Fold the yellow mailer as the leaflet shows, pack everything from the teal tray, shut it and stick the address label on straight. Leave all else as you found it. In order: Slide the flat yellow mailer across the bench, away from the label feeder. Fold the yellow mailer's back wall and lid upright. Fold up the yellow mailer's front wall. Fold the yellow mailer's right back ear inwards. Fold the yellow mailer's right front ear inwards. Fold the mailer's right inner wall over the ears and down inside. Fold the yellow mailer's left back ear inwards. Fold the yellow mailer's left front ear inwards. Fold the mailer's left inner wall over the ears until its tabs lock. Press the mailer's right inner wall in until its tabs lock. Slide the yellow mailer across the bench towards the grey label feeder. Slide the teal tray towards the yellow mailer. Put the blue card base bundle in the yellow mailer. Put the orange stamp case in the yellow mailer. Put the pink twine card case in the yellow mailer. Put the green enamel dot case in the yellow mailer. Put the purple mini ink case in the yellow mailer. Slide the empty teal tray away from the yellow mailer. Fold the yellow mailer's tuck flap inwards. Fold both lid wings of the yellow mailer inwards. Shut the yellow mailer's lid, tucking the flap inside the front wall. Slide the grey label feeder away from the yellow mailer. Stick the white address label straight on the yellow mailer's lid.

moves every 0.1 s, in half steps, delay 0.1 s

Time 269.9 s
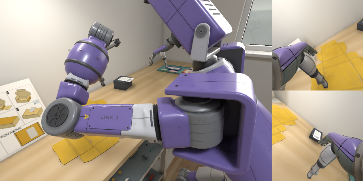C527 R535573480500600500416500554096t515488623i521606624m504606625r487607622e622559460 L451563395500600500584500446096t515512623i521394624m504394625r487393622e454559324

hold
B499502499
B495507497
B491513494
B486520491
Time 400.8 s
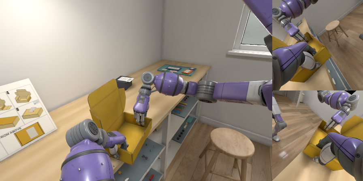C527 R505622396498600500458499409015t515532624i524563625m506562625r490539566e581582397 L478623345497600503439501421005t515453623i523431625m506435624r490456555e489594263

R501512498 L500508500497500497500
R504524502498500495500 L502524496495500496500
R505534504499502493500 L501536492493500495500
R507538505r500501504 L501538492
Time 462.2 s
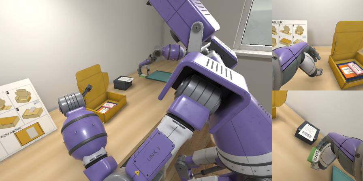C527 R508604516497600502413496549050t514512624i521577625m504577625r488576621e604565494 L430596388513581557591513461032t515477624i524430625m506430625r490460566e487599301

R440496405
R440494405
R441496408
R440496405500498500500
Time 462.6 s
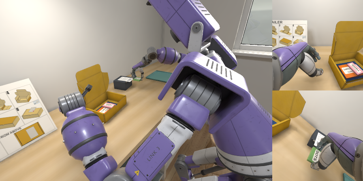C527 R498603499496600502413496549050t514512624i521577625m504577625r488576621e594572494 L430596388513581557591513461032t515477624i524430625m506430625r490460566e487599301

R440496407
R437498408
R436500410e402522474
R433502411e402516469
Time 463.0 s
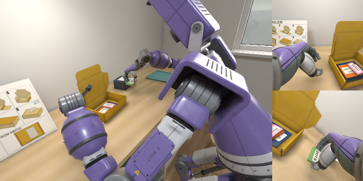C527 R485602479496600502412496548050t514512624i521577625m504577625r488576621e575580491 L430596388513581557591513461032t515477624i524430625m506430625r490460566e487599301

R431504412e402514460
R429508416e405514453
R429508418e409508448
R429508416500498500500
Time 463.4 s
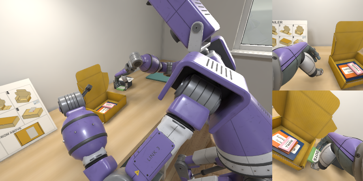C527 R470603461497600502412496548050t514512624i521577625m504577625r488576621e554584483 L430596388513581557591513461032t515477624i524430625m506430625r490460566e487599301

R427506415
R429506416
R431506416
R433510422
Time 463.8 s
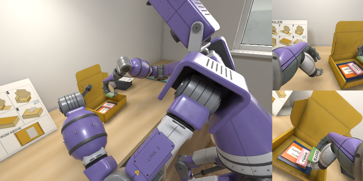C527 R453605441497600502412497548050t514512624i521577625m504577625r488576621e533584467 L430596388513581557591513461032t515477624i524430625m506430625r490460566e487599301

R447530436e454498444
R465548459t501516498i500491499r499499500e478508465
R484562482
R493568495
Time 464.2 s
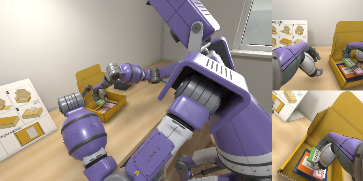C527 R443610430497600502412497548050t514512624i521577625m504577625r488576621e526584459 L430596388513581557591513461032t515477624i524430625m506430625r490460566e487599301

R500554500
R502536501
R500516500
hold
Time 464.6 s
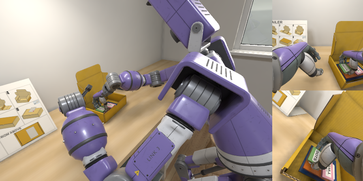C527 R443621429497600502412496547050t515512624i521577626m504577625r487576621e528589457 L430596388513581557591513461032t515477624i524430625m506430625r490460566e487599301

hold
R502506501
R502506501501500498500t501512499i500494499m500496499
R502504501t500504500i500498500m500499500
R500502500t500499500i500501500m500501500r500501500
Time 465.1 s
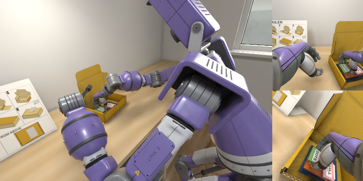C527 R443621429497600502412496547050t515512624i521577626m504577625r487576621e528589457 L430596388513581557591513461032t515477624i524430625m506430625r490460566e487599301

R500492500t500499500i500501500m500501500r500502500
R502476501t500498500i500502500m500502500r500503500
R500450500t500498500i500502500m500503500r500503500
R502430501t500496500i500506500m500506500r500506500
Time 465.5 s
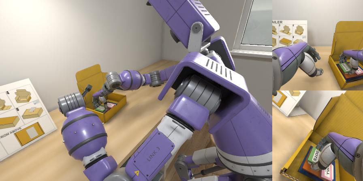C527 R443618429497600502412497547055t515509624i521579626m504579626r487578621e528589457 L430596388513581557591513461032t515477624i524430625m506430625r490460566e487599301

R515428511500506500500t500498500r500506500e491466516
R531440524501512498500t500501500e502470527
R554468542500518496500e520474545
R573488557501526494500e537488555
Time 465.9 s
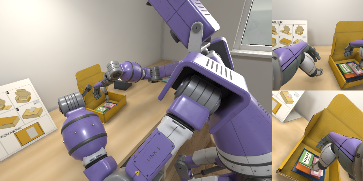C527 R447605432498600503415497552062t515508624i521584626m504585625r487584621e527582460 L430596388513581557591513461032t515477624i524430625m506430625r490460566e487599301

R585502566501530494500e546502554
R587504567501530494500
R585504566501530494500
R585504566503530493500e554486551
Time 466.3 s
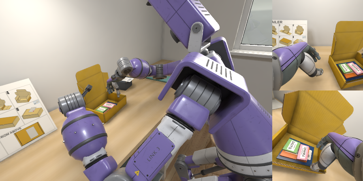C527 R465605445501600503427499568061t515509624i521585626m504585625r487584621e536582471 L430596388513581557591513461032t515477624i524430625m506430625r490460566e487599301

R587504567503530493500e558460564
R585502566501530494500e561446565
R585504566501530494500e565446558
R585502566501530494500e566442550
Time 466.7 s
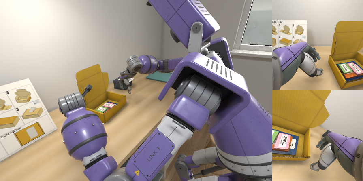C527 R485605461506600503446500584061t515509624i521585626m504585625r487584621e551574486 L430596388513581557591513461032t515477624i524430625m506430625r490460566e487599301

R587504567501530492500e570442545
R583502566501530494500e572438539
R584502568501530494500e575440532
R584500568501530494500e577448524
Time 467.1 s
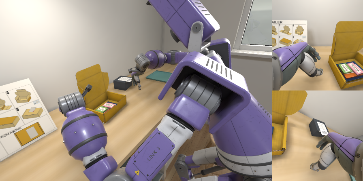C527 R500606473510599503463501593061t515509624i521585626m504585625r487584621e563564493 L430596388513581557591513461032t515477624i524430625m506430625r490460566e487599301

R585500566501530494500e581464519
R584500564501530494500e580482512
R584502564501530494500e580492506
R585500566501530494500
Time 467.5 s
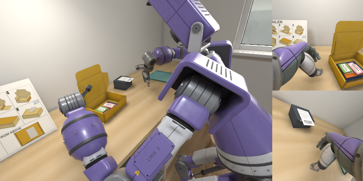C527 R521606488514599500487502599061t515509624i521585626m504585625r487584621e585556497 L430596388513581557591513461032t515477624i524430625m506430625r490460566e487599301

R583502566501528494500
R585502566501530492500
R585500566502530494500
R585500566502530494500
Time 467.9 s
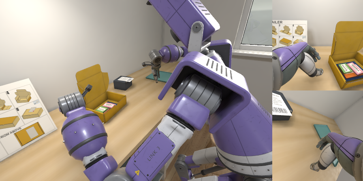C527 R536606500518598497505502600061t515509624i521585626m504585625r487584621e597555496 L430596388513581557591513461032t515477624i524430625m506430625r490460566e487599301

R585500566502530494500
R581502565502528494500
R585502566502528494500
R585502566501530494500
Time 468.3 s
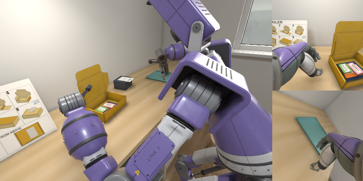C527 R554606514520598494526500596061t515509624i521585626m504585625r487584621e612553493 L430596388513581557591513461032t515477624i524430625m506430625r490460566e487599301

R585500566502530494500
R585500566502530494500
R585500566502528494500
R585500566502528494500
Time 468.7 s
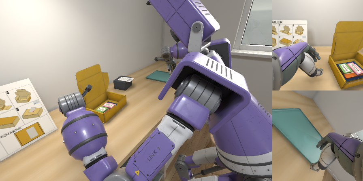C527 R575606529523597489549498587061t515509624i521585626m504585625r487584621e622550488 L430596388513581557591513461032t515477624i524430625m506430625r490460566e487599301

R584502564502530494500
R586502565502530494500e513502495
R587500567502530494500e506506501
R581500565502528494500
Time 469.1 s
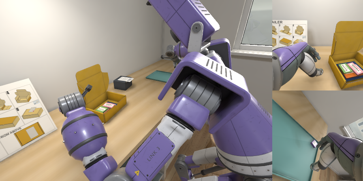C527 R590607541523596485564496576061t515509624i521585626m504585625r487584621e625550487 L430596388513581557591513461032t515477624i524430625m506430625r490460566e487599301

R579506564502526494500
R570514556502524494500
R554528542502518494500
R534542527503512497500
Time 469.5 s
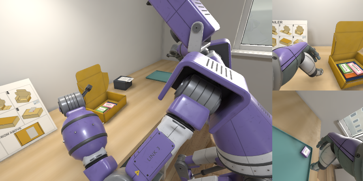C527 R607608553523595481578493562061t515509624i521585626m504585625r487584621e623551488 L430596388513581557591513461032t515477624i524430625m506430625r490460566e487599301

R516552513
R505552504
R498532499
R498512499
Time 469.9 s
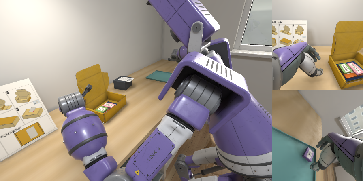C527 R610619556524595481580492560061t515509624i521585626m504585625r487584621e619553490 L430596388513581557591513461032t515477624i524430625m506430625r490460566e487599301

R498502499500500500500
R500500500
hold
Rt500504500i500498500m500497500r500497500
R499502502t500506500i500496500m500495500r500495500
R501506503i500496500m500495500
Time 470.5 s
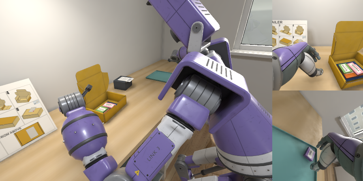C527 R610619556524595481580492559060t515509624i521584626m504584625r487584621e619553490 L430596388513581557591513461032t515477624i524430625m506430625r490460566e487599301

R501508503500498500500t500504500i500495500m500496500r500496500
R501510503i500499500m500499500
R500516500t500507499i500496499m500498499
R500526500t500501500i500499500m500499500
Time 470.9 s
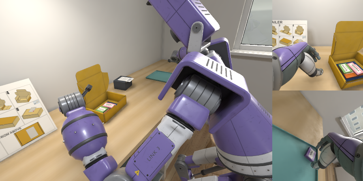C527 R610621556524595482579492560049t515515624i521579626m504579626r487579621e619553490 L430596388513581557591513461032t515477624i524430625m506430625r490460566e487599301

R500532500t500505500i500495500m500497500
R502530501t500497500i500500501m500500501
R500518500t500498500
Rt502496501i500502500m500501500
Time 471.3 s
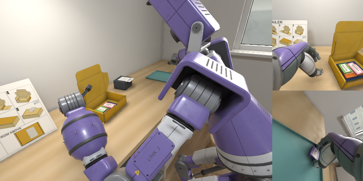C527 R610626556524595482580492560042t514519624i521576626m504577625r487578621e617554491 L430596388513581557591513461032t515477624i524430625m506430625r490460566e487599301

hold
Rt503495501
Rt502500501i500496500m500496500r500497500
R502508501t502503501i500494500m500495500r500495500
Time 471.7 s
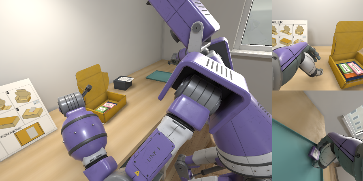C527 R610626556523596481580493560044t513519624i521578626m504578626r487578621e617554491 L430596388513581557591513461032t515477624i524430625m506430625r490460566e487599301

R502504501m500495500
R503504503t502504501i500494500m500494500r500495500
Rt502500500i500499500m500494500r500495500
R504502502t502502500i500498500m500499500r500495500
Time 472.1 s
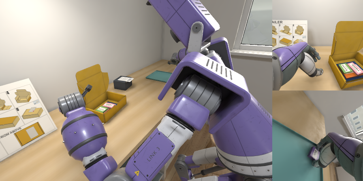C527 R610626557523596481580493560038t513519625i521572626m504572626r487573621e617554491 L430596388513581557591513461032t515477624i524430625m506430625r490460566e487599301

R504502502t503509498i500497499m500500499r500495500
Rt503515497i500493498m500499498
Rt502518496i500491498m500496498
Rt502515497
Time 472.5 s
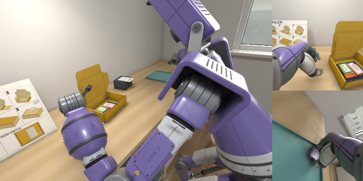C527 R610626557523595481580492560036t514520624i521571626m504572625r487567621e617554491 L430596388513581557591513461032t515477624i524430625m506430625r490460566e487599301

hold
Rt501509499i499493499m500496500
Rt501511498i499492498m501496499
Rt501510498
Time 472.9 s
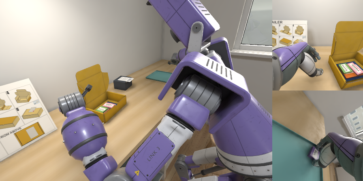C527 R611626557524595482579492560036t514521624i521572626m504572625r487566621e617554491 L430596388513581557591513461032t515477624i524430625m506430625r490460566e487599301

Rt501512498i500491498
R500500500t501514497i500491498m500495499
R500496500t501513498m500496499
R500492500t501511498i500492499
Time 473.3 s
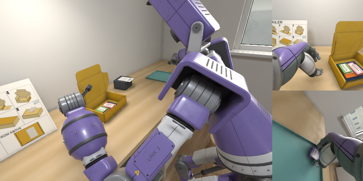C527 R610626557524595482579492560035t514521624i521571625m504572625r487566621e617554491 L430596388513581557591513461032t515477624i524430625m506430625r490460566e487599301

R500482500t501510498i500493499m500497499
R500468500
R500446500
R496430498500498500500
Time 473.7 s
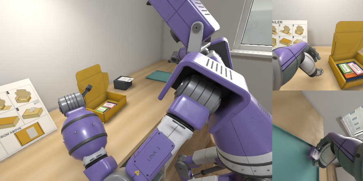C527 R610621557524595482579492560036t514521624i522571626m504572625r487566621e618554490 L430596388513581557591513461032t515477624i524430625m506430625r490460566e487599301

R480430485500492500500
R459438468500486500500t501512498m500496499
R436460451498478499500t502513498i499492498
R420480438498474499500t502515497i499491498m500495499
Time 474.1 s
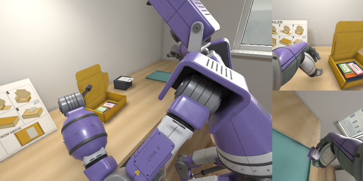C527 R605607553525596484575492566036t514521624i522571626m504572625r487566621e623551488 L430596388513581557591513461032t515477624i524430625m506430625r490460566e487599301

R413496433498470499500
R412500432500470500500
R412500432497470501500
R410502429497470501500
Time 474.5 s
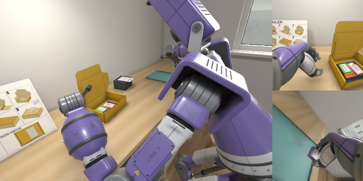C527 R587605539528595490559491580035t514521624i521571626m504572625r487566621e624550487 L430596388513581557591513461032t515477624i524430625m506430625r490460566e487599301

R412502432497470501500
R412502432498470499500
R413500433498470499500
R413500433497470501500
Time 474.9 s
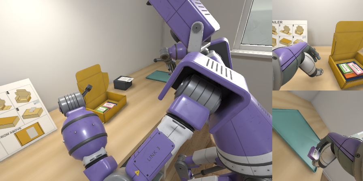C527 R568605525530595496540491591035t514521624i521571626m504572625r487566621e619552490 L430596388513581557591513461032t515477624i524430625m506430625r490460566e487599301

R417500434497472501500e448510521
R419502435500472500500t500511498i500493498m500496499e439496520 Le501498498
R418498437500472500500t500510499m500497499e430484520
R414498435500472500500i500493499e425484518
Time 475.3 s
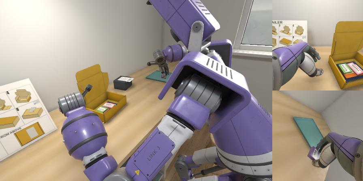C527 R549605510530595503517491598036t513521624i521571625m504572625r487566621e604552495 L430596388513581557591513461032t515477624i524430625m506430625r490460566e487599301

R415498434498470499500e420486514
R416500432497470501500e418484509
R414500431497470501500e412478504
R412498432499470502500e403464498
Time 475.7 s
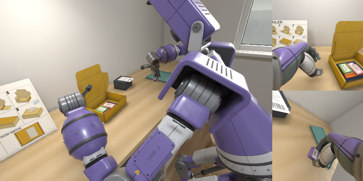C527 R533605498529595508498492600036t513521625i521571626m504572625r487566621e591550497 L430596388513581557591513461032t515477624i524430625m506430625r490460566e487599301

R413498433500470500500e401454488 Le497506501
R417498434500470500500t502512497m500496499e406456482
R414498431497470501500t502510498m500497499e407456474
R414500431497470501500t502512498m500496499e408458465
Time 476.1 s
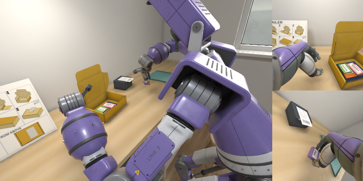C527 R512604482526595515473492596036t513521624i521571626m504572625r487566621e565539493 L430596388513581557591513461032t515477624i524430625m506430625r490460566e487598301

R417500434500470500500t501513498i499492498e417474465
R413496433500470500500t501515497i499491498e419486461
R414500431499470502500e424494459
R415500434499470502500m500495499
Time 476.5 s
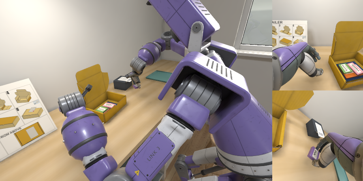C527 R494604468523595520454492588035t513521624i521571626m504572625r487566621e547535485 L430596388513581557591513461032t515477624i524430625m506430625r490460566e487599301

R415498434499470502500
R414498431499468502500
R415500434500468500500e444498452
R415500434500470500500
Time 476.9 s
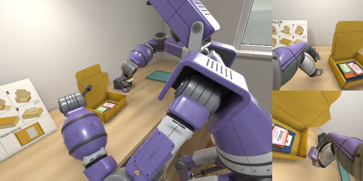C527 R476604454518595525435492575035t513521624i521571626m504572625r487566621e534536475 L430596388513581557591513461032t515477624i524430625m506430625r490460566e487599301

R417500434499470502500
R414500431499468502500
R415498434499470502500
R416500436499470502500
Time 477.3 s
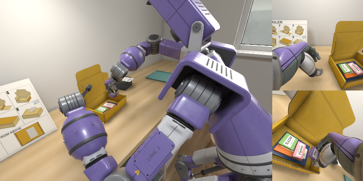C527 R460604442513595528422493562035t513521624i521571626m504572625r487566621e525537467 L430596388513581557591513461032t515477624i524430625m506430625r490460566e487599301

R425510442499472502500
R432524450499476502500
R457546469499484502500
R483558489
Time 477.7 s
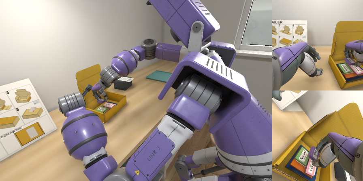C527 R444607430508595529412493546035t513521624i521571626m504571625r487566621e517542456 L430596388513581557591513461032t515477624i524430625m506430625r490460566e487599301

R498554499e494526493
R502540501t501510498i500493498m501498499
R501520503
hold
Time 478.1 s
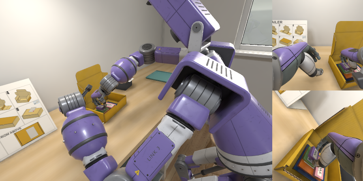C527 R444617430507595529411492545035t513521624i521571625m504571625r487566621e515548453 L430596388513581557591513461032t515477624i524430625m506430625r490460566e487599301

hold
R500500500
Rt501508499i500494499
R500502500t500503500i500498500m500499500
Rt500499500i500501500m500501500
R500502500t500499500r500501500
